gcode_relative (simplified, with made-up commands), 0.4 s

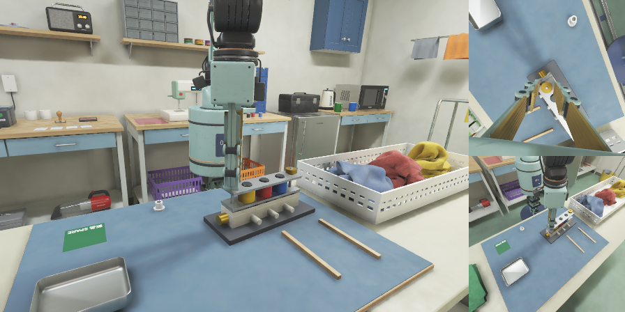R 766 -319 145, 0 1 -100, -82 58 1, 37. Base. Camera 1240 -587 354, -83 47 -29, 49 87 3

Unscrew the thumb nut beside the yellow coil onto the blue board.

G91 G1 X-0.5 Y-0.1 Z-0.7 A0.1 B-0.2 C-35.0 S37.0
